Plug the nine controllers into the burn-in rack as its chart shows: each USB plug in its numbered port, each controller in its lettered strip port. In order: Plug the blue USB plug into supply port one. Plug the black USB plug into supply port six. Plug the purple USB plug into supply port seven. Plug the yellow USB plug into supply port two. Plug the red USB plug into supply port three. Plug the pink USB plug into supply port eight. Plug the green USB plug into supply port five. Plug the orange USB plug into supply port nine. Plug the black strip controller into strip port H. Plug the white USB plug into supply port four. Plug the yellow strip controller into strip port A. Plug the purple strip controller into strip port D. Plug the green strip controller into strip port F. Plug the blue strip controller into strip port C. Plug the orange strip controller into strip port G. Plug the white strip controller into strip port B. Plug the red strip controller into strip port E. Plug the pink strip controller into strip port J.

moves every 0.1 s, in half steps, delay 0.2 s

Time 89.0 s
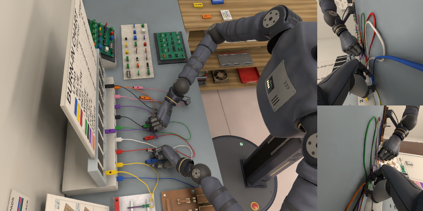C558 R495745376418556488512496401007t513530624i515562625m506543574r490540566l479539560e571698470 L500745336418556492512504401011t513472624i515435625m506457574r490460566l478461560e583696251

Rt502503500i500498500 Lt509500500
Rt503508498i501493498m500500497r500501498l500500498 Lt506496500i501503500
Rt503516495i502486496r500500497 Lt503495500i500504500
R500516502t504522492i504479492m500500497r500500497l501500497 Li501505500
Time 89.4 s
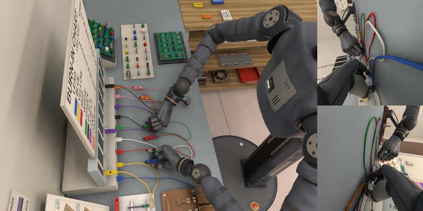C558 R495745376418556488512496401005t513533624i515561625m507543574r490540566l479539559e571698470 L500745336417556493512504401011t513472624i515435625m506457574r490460566l478461560e583696251

Ri504479492m500500497r500500497 Lt503494500i501506500
Rm500500497r500500497l501501498 Lt502495500i501507499
Rm500500497r500500497l500500498 L499516496t502495500i501508499
Rt503519493i503478491m500500497r500500497l500500498 Lt502495500i501509499
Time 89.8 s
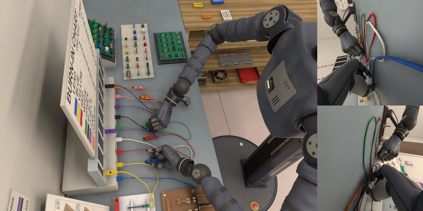C558 R495745376418556487513496401000t514537623i516560625m507544569r490540561l479540556e571698470 L500745337417556493512505401005t513467624i515437626m506457574r490460566l478461560e583696251

Rm500500497l500500498 Lt502495500
Rm500500497r500501497l500501498 Lt502494500i502510499
Lt502494498i502511497l501500499
R503512504m500501497l500501498 L499512494t503486495i503519493m500500497r500500498l501500498
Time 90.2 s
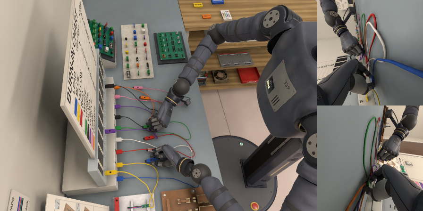C558 R495745376418556487513496401000t514537623i515560625m507544566r490540559l479540553e571698470 L501745337417556493512505401002t513465625i515439627m506457574r490460566l478461560e583696252

R509496505r499501499 L499490494t504479491i505527488r500500497l501500497
R515474506 L497460494t504479491i506529487m500500497
R510444503500502500500 L490426503502498500500t503480493i504523491m500500497r500500497l501500497
R499424504496504501500t503513496i503485495r500501499l500501499 L482412513t502487496i502514495m500500497r500500497
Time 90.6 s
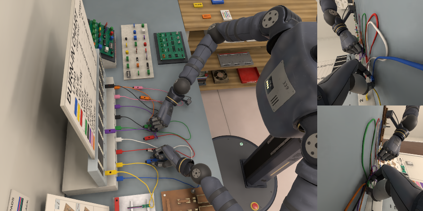C558 R497741377419557488512497401001t514537623i516559625m507545563r490542557l478541551e572697472 L500739336418557492512504401000t514465624i516442626m506457571r490460563l479461557e582694250

R477420511t502508498i501490497 L463410523502498502500t502488496i501512496m500500497r500500497l500500498
R454420520498502500500i501490497r500502499 L442416530502498502500t503488496m500500497r500500497l500500498
R437428525496502501500 L422430531504498499500i502512496m500500497l500500498
R427440528496502501500 L411444525504498501500m500500497r500499497l500499498
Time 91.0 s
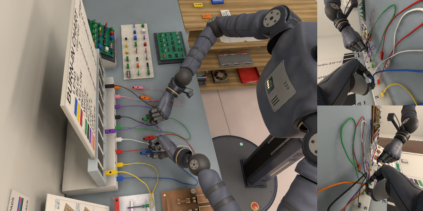C558 R492726379418557489510495401002t514535624i516559625m507545563r490543556l478542551e567689476 L493722340418556492514506401001t513465624i516442626m507456568r491460560l479461554e571687250

R418454523498504500500 L407470511
R413470514498504500500 L411496496502498502500t503485495i503514495m500499498r499499498l500499499e453478527
R413488500 L426506490t503482494i503516494m500499498r499499499l500499499
R418502493498502500500 L446504491t503480493i503519493
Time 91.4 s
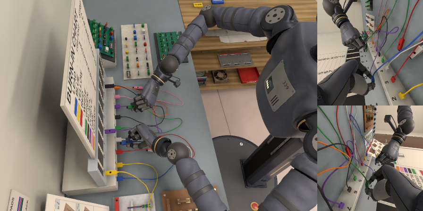C558 R472715384418556489508493401002t514535624i516559625m507545563r490544556l478542551e557677476 L471715343418556492516508402001t514465624i517442626m507456564r490459557l479460552e558681257

R438504492 L473500496t504478492i503521492r500498499l500499499
R459500494t502512496i502488496 L492500499t503485495i501514495
R479498497t502509497i502490497 Lt503488497i499512496
R492500499 Lt505489497
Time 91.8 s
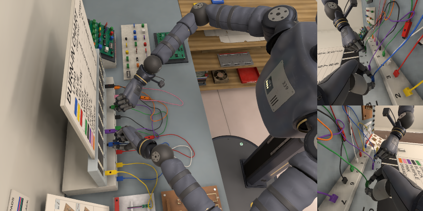C558 R461716383418556490507492401002t514535624i516559625m507545563r490544556l478542551e548671470 L465716342418556492516509402000t513464624i520442627m507455563r490457556l478459551e555679259

Ri501490497 L500500500
hold
hold
hold
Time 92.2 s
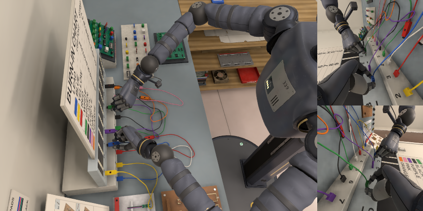C558 R459716383418556490507492401002t515535624i516559625m507545563r490544556l478542551e547670470 L465716342418556492516509402002t515465625i516441626m507455563r490457556l478458551e555679259

hold
R506502483497490496500 L500500500498508500500
R499502490499488494500t501508497i502492497 L498500498496516503500t501489496i502511496
R484496512t501509497i502491497 L493498495498514502500i501511497
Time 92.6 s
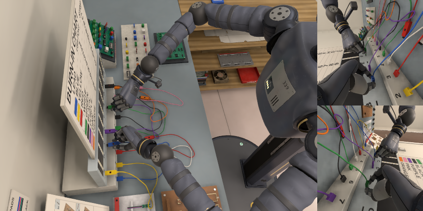C558 R460716380419557485511491401002t515535624i516559625m507545563r490544556l478542551e545666469 L465716343417556495511508401002t515465625i516441626m507455563r490457556l478458551e554678259

R484498514t500507498i501493498 L492500497t500490497i501510497
R491498505t501509498i501491498 L492498499
R494500501t501507498i501493498 L494500501
R494500501i501493498r500499501l500500501 L494500499
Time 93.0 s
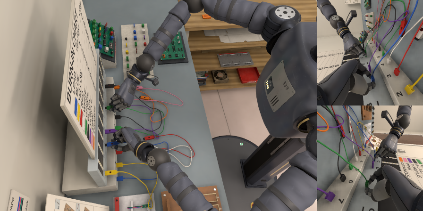C558 R458716383420558485512491401002t515535624i516559626m507545563r490544556l478542551e538650466 L464715342416555498507507401002t515465624i516441627m507455563r490457556l478458551e553674258

Rt501508498i501491497 Lt501489497i502512496
R496500499t501510497i501490496 Lt501488496i502513495
R496502499t501511497i501489496r500501499l501500500 Lt501486496i503515495
Rt501513496i501488496 Lt501484495i503516495
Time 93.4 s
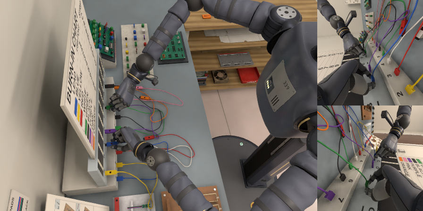C558 R457716382420558485512491401002t515534624i516558625m507545563r490543557l478542551e538649465 L464715342417555498507507401002t515465624i516441626m507455563r490457556l478458551e553674258

Rt502515495i502487495 Lt501483494i503517494
Ri503486495 Lt501483494i502519493
hold
Rt501515495 L498502500t501484494
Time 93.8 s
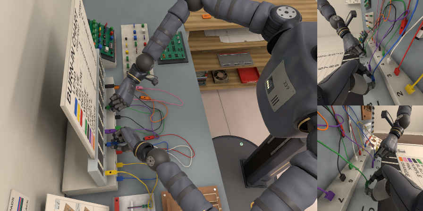C558 R457716382420558485512491401002t515535624i516558625m507545563r490543556l478542551e537649464 L463715342417555498507507401001t515464624i517441627m507455563r490457556l478458551e553674258

L502500502
L506500501
L508500501t501488496i502513495
L508500501t501492498i501509497
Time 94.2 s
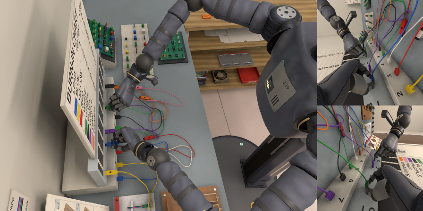C558 R457716383420558485512491401002t515535624i517558625m507545563r490543556l478542551e538649465 L464715342416555498507507401001t514464624i516441626m507455563r490457556l478458551e553674258

L506502501
Lm500500501r500500501l500500501
Lt502490497
hold
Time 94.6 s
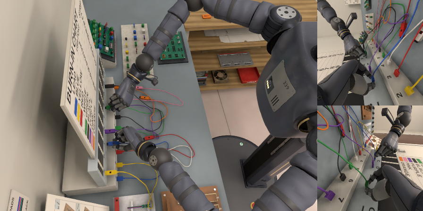C558 R457716383420558485512491401002t515535624i517558625m507545563r490543556l478542551e537649464 L465715343416555498507507401002t514465625i516441626m507455563r490457556l478458551e554675257

hold
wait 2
Rt503515495
L498502498
hold
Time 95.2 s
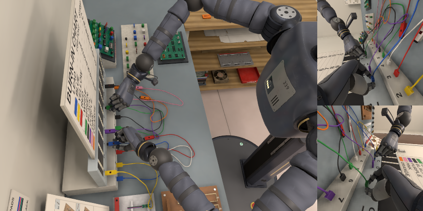C558 R457716383420558485512491401002t515535624i517558625m507545563r490543556l478542551e538649465 L465715342416555498507507401002t514465624i516441626m507455564r490457557l478458552e554675257

hold
hold
L496502499500502500500
L494502499502504500500
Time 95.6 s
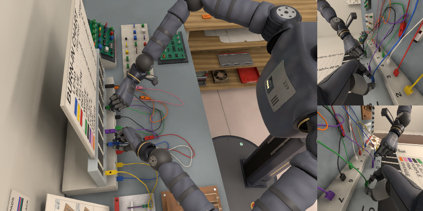C558 R457716383420558485512491401002t516535624i517558625m507545563r490543556l478542551e537649464 L465716342416555498507507401002t514465624i516441626m507455564r490457557l478458552e554675257

L492502497
L490500497
L492500499
L492502499
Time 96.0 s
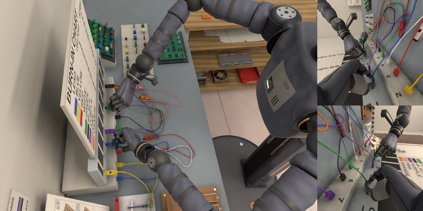C558 R457716383420558485512491401002t516535624i517558625m507545563r490543556l478542551e537649464 L464716342417555500505508400002t514465624i516441626m507455564r490457557l478458552e553673257

Lt501489497i502511497
Lt500488496i502513496
Lt500486495i502515495m500500499r500500499l501500499
Lt500485495i502516494
